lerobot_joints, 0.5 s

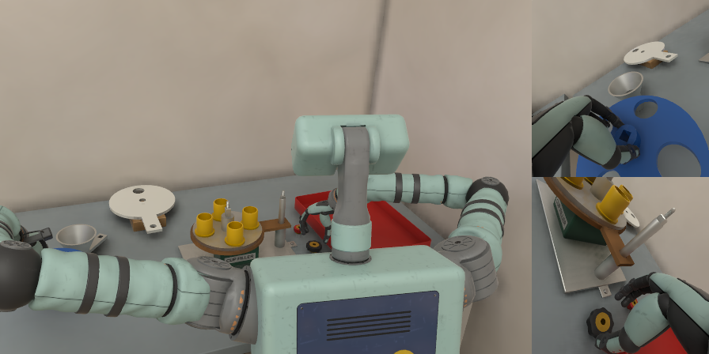R joints 89 64 -69 117 85 -66 59, 531 -86 49, 0 1 -100, 77 64 1, 50, tips 13 8 104, 20 71 105, 5 71 105. L joints 85 131 -93 102 155 -46 -9, 411 545 98, 2 -33 -95, -99 -11 1, 14, tips 14 -22 104, 14 -59 105, 5 -38 53. Torso joints 142. Base. Camera -592 305 812, 87 -19 -45, -19 -98 5
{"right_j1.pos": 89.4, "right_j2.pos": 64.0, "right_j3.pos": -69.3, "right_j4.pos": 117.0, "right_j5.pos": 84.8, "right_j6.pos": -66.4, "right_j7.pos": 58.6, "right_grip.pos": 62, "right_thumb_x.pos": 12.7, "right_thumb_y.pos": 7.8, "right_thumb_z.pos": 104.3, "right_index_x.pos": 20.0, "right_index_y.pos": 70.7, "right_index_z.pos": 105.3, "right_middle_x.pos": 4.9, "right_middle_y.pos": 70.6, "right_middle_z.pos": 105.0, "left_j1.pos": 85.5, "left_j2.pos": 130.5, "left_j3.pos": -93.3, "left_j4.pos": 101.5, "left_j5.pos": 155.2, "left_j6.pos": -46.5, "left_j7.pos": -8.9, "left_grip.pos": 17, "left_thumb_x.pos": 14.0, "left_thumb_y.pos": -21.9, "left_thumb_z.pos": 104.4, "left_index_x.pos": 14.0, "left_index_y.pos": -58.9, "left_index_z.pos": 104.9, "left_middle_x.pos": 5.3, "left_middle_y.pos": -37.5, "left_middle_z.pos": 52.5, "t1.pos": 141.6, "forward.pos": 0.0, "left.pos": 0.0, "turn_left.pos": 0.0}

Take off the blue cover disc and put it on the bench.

{"right_j1.pos": 89.1, "right_j2.pos": 63.9, "right_j3.pos": -69.4, "right_j4.pos": 116.9, "right_j5.pos": 84.5, "right_j6.pos": -66.1, "right_j7.pos": 58.5, "right_grip.pos": 63, "right_thumb_x.pos": 12.9, "right_thumb_y.pos": 7.8, "right_thumb_z.pos": 104.3, "right_index_x.pos": 20.0, "right_index_y.pos": 70.8, "right_index_z.pos": 105.3, "right_middle_x.pos": 4.8, "right_middle_y.pos": 70.8, "right_middle_z.pos": 105.0, "left_j1.pos": 90.9, "left_j2.pos": 125.9, "left_j3.pos": -109.7, "left_j4.pos": 101.9, "left_j5.pos": 152.9, "left_j6.pos": -32.1, "left_j7.pos": -17.7, "left_grip.pos": 0, "left_thumb_x.pos": 18.2, "left_thumb_y.pos": -56.5, "left_thumb_z.pos": 88.2, "left_index_x.pos": 18.1, "left_index_y.pos": -24.9, "left_index_z.pos": 88.7, "left_middle_x.pos": 5.3, "left_middle_y.pos": -37.0, "left_middle_z.pos": 53.2, "t1.pos": 143.0, "forward.pos": 0.1, "left.pos": -0.1, "turn_left.pos": 0.0}
